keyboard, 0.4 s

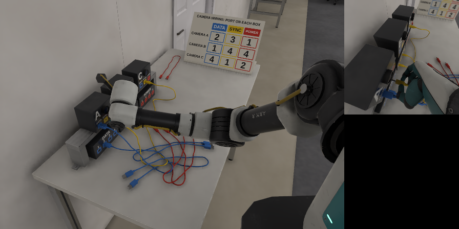R -207 602 712, -53 85 -3, 42 29 86, 2, tips 17 34 106, 18 57 108, 6 45 63, -10 43 56, -22 42 51. Base. Camera 722, 0 62 79, 100 -1 0

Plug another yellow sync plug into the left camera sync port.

> d4 s2 x2
